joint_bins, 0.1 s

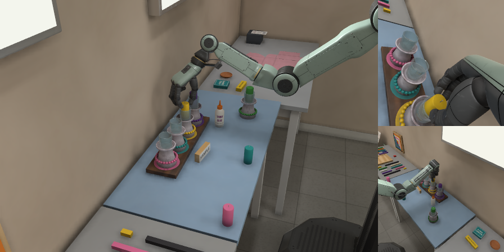R joints -5 40 76 26 -89 -40, 753 160 997, -1 1 -100, 63 78 0, 28, tips 19 32 148, 31 79 150, 8 80 150, -13 52 68. Torso joints 681. Base. Camera 151 1353 1699, 38 -77 -52, -90 -44 -1

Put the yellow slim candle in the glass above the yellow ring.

128 128 128 128 128 128 61 127 120 130 129 132 129 128 132 129 128 128 128 128 128 128 128
